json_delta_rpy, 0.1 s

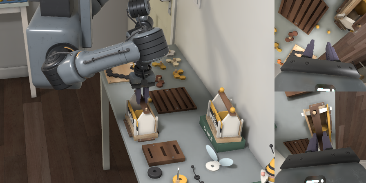R 322 -39 140, 0 0 -100, -97 -26 0, 19. L 326 160 172, 0 0 -100, -71 -71 0, 40. Base. Camera 309 -1598 1165, 0 85 -53, 100 2 2

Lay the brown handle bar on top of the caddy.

{"right": {"grip": 0.41}}
